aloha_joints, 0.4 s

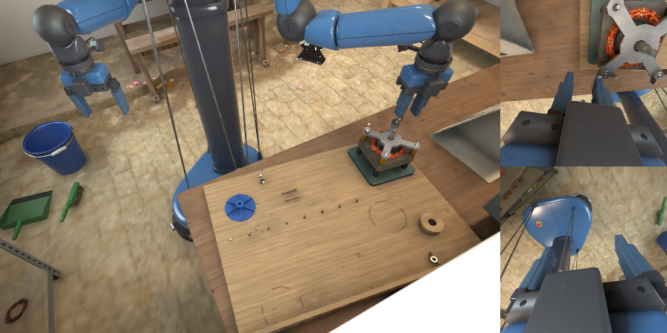R joints 12 -35 138 0 -103 -12, 216 -245 156, 0 0 -100, 0 -100 0, 94. L joints 60 3 102 0 -106 -54, 265 539 130, 0 -1 -100, 11 -99 1, 32. Torso joints 799. Base. Camera 812 155 635, -62 -3 -79, 3 100 -6
[1.055, 0.059, 1.785, 0.003, -1.849, -0.943, 0.34, 0.215, -0.618, 2.411, 0.003, -1.793, -0.215, 1.00, 0.799, 0.000, 0.000, 0.000]

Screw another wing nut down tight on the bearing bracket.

[0.981, 0.119, 1.713, 0.002, -1.838, -0.765, 0.33, 0.218, -0.617, 2.411, 0.003, -1.793, -0.218, 1.00, 0.799, 0.000, 0.000, 0.000]
